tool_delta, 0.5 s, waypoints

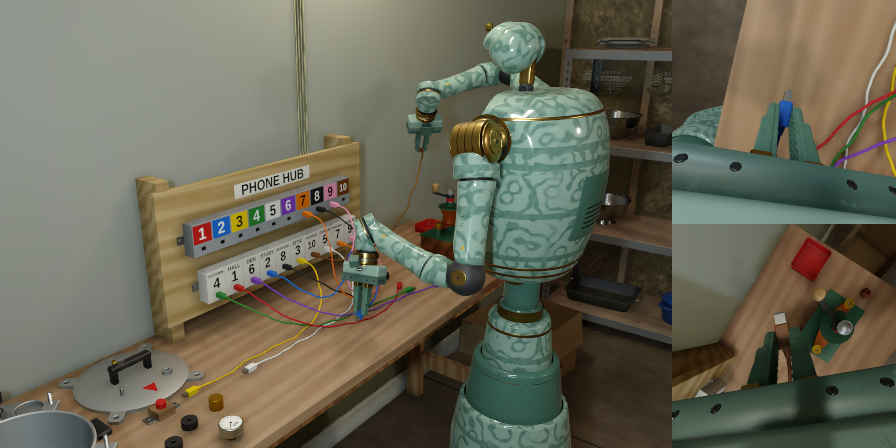R 285 431 2115, -4 91 42, 100 0 9, 14. L 53 730 1475, -11 95 -29, -81 9 58, 12. Base. Camera 818, -1 32 95, 100 2 0

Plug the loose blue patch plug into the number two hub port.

R500500500500500500486 L540537456508518570488 B500500500
